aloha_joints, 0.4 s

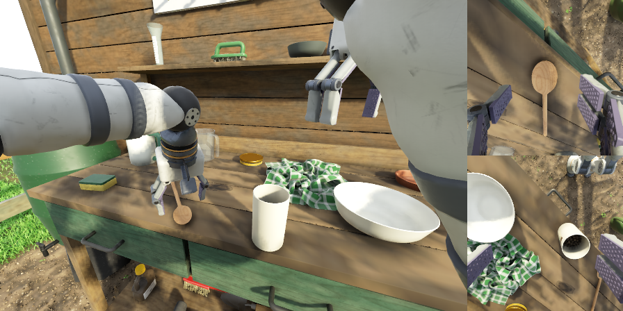R joints 170 -22 -77 80 35 -111 -61, 303 -342 282, 0 0 -100, 0 100 0, 120. L joints 142 -13 67 55 -64 -76 61, 505 -97 84, 36 -1 -93, 4 100 1, 84. Torso joints 401. Camera 132 -43 325, 83 -43 -34, -46 -89 0
[2.475, -0.234, 1.162, 0.959, -1.116, -1.329, 1.058, 0.70, 2.964, -0.386, -1.341, 1.388, 0.616, -1.935, -1.069, 1.00, 0.401]

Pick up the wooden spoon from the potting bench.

[2.468, -0.236, 1.153, 0.955, -1.126, -1.308, 1.061, 0.70, 2.963, -0.385, -1.340, 1.387, 0.617, -1.936, -1.068, 1.00, 0.401]
